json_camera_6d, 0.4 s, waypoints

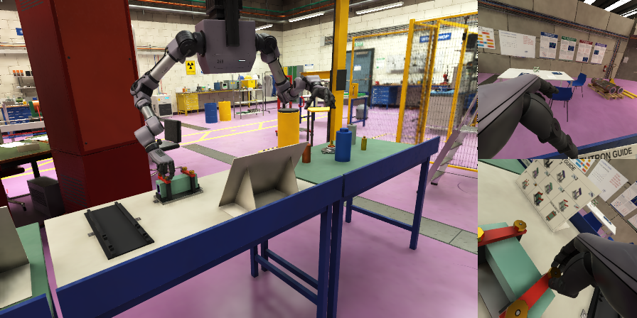R -338 84 1340, 3 96 28, 87 12 -48, 17, tips 13 29 124, 22 61 126, 5 60 125, -12 41 57, -27 38 53. L 359 -249 1301, -40 83 -39, -64 6 77, 96, tips 15 12 123, 26 -105 124, 5 -106 125, -16 -106 122, -40 -102 103. Base. Camera 569, -4 -96 -28
{"right": {"position": [-0.338, 0.084, 1.340], "rotation": [0.495, -0.261, 0.829, 0.868, 0.117, -0.482], "gripper": 0.017, "thumb": [0.013, 0.029, 0.124], "index": [0.022, 0.061, 0.126], "middle": [0.005, 0.060, 0.125], "ring": [-0.012, 0.041, 0.057], "little": [-0.027, 0.038, 0.053]}, "left": {"position": [0.359, -0.249, 1.301], "rotation": [-0.657, -0.562, -0.502, -0.636, 0.056, 0.770], "gripper": 0.096, "thumb": [0.015, 0.012, 0.123], "index": [0.026, -0.105, 0.124], "middle": [0.005, -0.106, 0.125], "ring": [-0.016, -0.106, 0.122], "little": [-0.040, -0.102, 0.103]}, "base": [0.000, 0.000, 0.000]}

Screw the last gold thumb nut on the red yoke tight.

{"right": {"position": [-0.337, 0.084, 1.342], "rotation": [0.932, -0.136, 0.336, 0.360, 0.248, -0.899], "gripper": 0.002, "thumb": [0.021, 0.064, 0.108], "index": [0.020, 0.041, 0.118], "middle": [0.005, 0.042, 0.116], "ring": [-0.012, 0.042, 0.056], "little": [-0.027, 0.039, 0.052]}, "left": {"position": [0.359, -0.249, 1.302], "rotation": [-0.658, -0.561, -0.503, -0.636, 0.056, 0.769], "gripper": 0.096, "thumb": [0.015, 0.012, 0.123], "index": [0.026, -0.105, 0.124], "middle": [0.005, -0.106, 0.125], "ring": [-0.016, -0.106, 0.122], "little": [-0.040, -0.102, 0.103]}, "base": [0.000, 0.000, 0.000]}
